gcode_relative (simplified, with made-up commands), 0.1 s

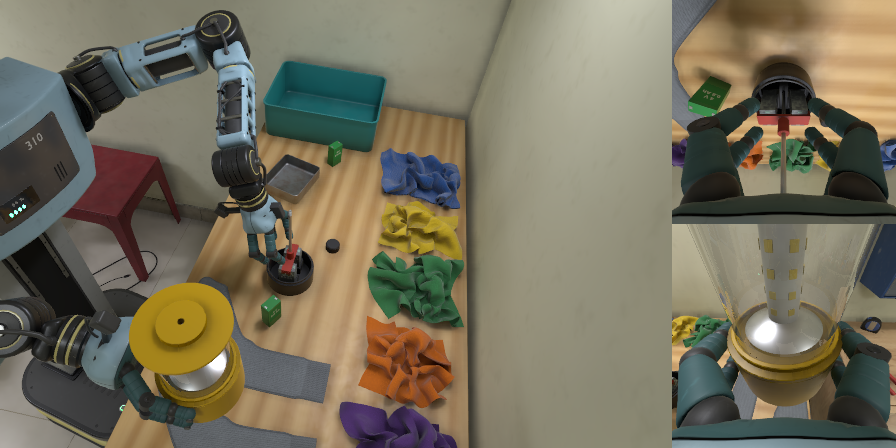R 583 -180 277, 93 25 -26, 26 -97 -1, 97, tips 19 -56 131, 19 58 131, -19 57 132, -19 -56 131. L 515 165 100, 30 6 -95, -20 98 0, 49, tips 19 32 131, 19 -33 131, -19 -32 131, -19 33 131. Base. Camera 796 -346 847, -19 63 -75, 92 38 8

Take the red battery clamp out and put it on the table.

T1 G91 G1 X0.0 Y0.0 Z0.0 A0.0 B0.0 C0.0 S82.6
T2 G91 G1 X2.2 Y1.3 Z-2.6 A0.0 B0.0 C0.0 S49.0
